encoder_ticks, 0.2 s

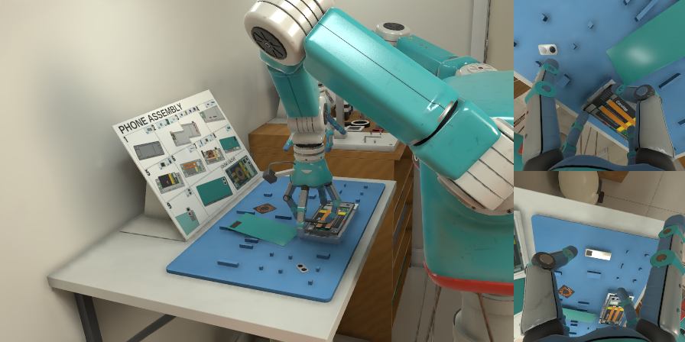R joints 102 69 -83 111 108 -85 -82, 432 -234 126, 0 0 -100, -82 57 0, 83, tips 0 -48 123, 97 0 108, 0 49 123, -95 0 110. L joints 133 37 -117 118 -58 48 81, 351 72 67, 0 0 -100, 100 -2 0, 51, tips 0 32 123, 76 0 122, 0 -32 123, -76 0 122. Torso joints 340. Base. Camera 83 892 480, 40 -85 -33, -91 -40 -9
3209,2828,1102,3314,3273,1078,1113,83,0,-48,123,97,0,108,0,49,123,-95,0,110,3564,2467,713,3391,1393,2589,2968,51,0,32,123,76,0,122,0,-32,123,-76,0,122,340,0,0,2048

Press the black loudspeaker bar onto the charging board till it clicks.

3209,2827,1102,3314,3273,1078,1113,83,0,-48,123,96,0,109,0,49,124,-97,0,108,3566,2435,716,3400,1384,2564,3005,36,0,25,121,75,0,122,0,-22,120,-75,0,122,340,0,0,2048
